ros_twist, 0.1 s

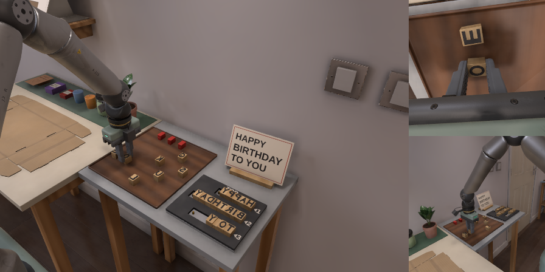R 527 181 27, 0 0 -100, 100 -3 0, 25. Base. Camera 15 -483 645, 68 48 -56, 58 -81 2

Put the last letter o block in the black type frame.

twist: {linear: {x: 0.001, y: 0.002, z: 0.018}, angular: {x: 0.00, y: 0.00, z: 0.00}}
gripper: {position: 0.000}
cmd_vel: {linear: {x: 0.000, y: 0.000}, angular: {z: 0.00}}
